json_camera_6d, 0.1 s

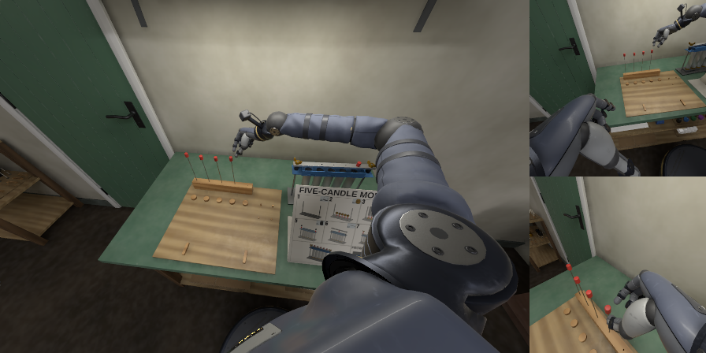R -113 -98 691, -54 71 46, -35 -68 64, 10, tips 15 29 124, 15 65 125, 7 44 74, -10 40 66, -22 39 60. L -480 236 271, 49 56 66, 9 73 -68, 72, tips 15 12 123, 16 -105 124, 6 -43 74, -10 -40 66, -22 -39 60. Base. Head -35 47. Camera 691, 0 -68 -73
{"right": {"position": [-0.113, -0.098, 0.691], "rotation": [-0.764, -0.185, -0.618, -0.353, -0.682, 0.641], "gripper": 0.010, "thumb": [0.015, 0.029, 0.124], "index": [0.015, 0.065, 0.125], "middle": [0.007, 0.044, 0.074], "ring": [-0.010, 0.040, 0.066], "little": [-0.022, 0.039, 0.060]}, "left": {"position": [-0.480, 0.236, 0.271], "rotation": [0.865, -0.394, -0.310, 0.088, 0.728, -0.680], "gripper": 0.072, "thumb": [0.015, 0.012, 0.123], "index": [0.016, -0.105, 0.124], "middle": [0.006, -0.043, 0.074], "ring": [-0.010, -0.040, 0.066], "little": [-0.022, -0.039, 0.060]}, "base": [0.000, 0.000, 0.000], "head": [-0.609, 0.820]}

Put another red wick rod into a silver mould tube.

{"right": {"position": [-0.132, -0.090, 0.703], "rotation": [-0.764, -0.180, -0.619, -0.352, -0.688, 0.635], "gripper": 0.010, "thumb": [0.015, 0.029, 0.124], "index": [0.015, 0.064, 0.125], "middle": [0.007, 0.044, 0.074], "ring": [-0.010, 0.040, 0.065], "little": [-0.021, 0.039, 0.059]}, "left": {"position": [-0.480, 0.236, 0.271], "rotation": [0.865, -0.394, -0.310, 0.088, 0.728, -0.680], "gripper": 0.072, "thumb": [0.015, 0.012, 0.123], "index": [0.016, -0.106, 0.124], "middle": [0.006, -0.043, 0.074], "ring": [-0.010, -0.040, 0.066], "little": [-0.022, -0.039, 0.060]}, "base": [0.000, 0.000, 0.000], "head": [-0.608, 0.820]}
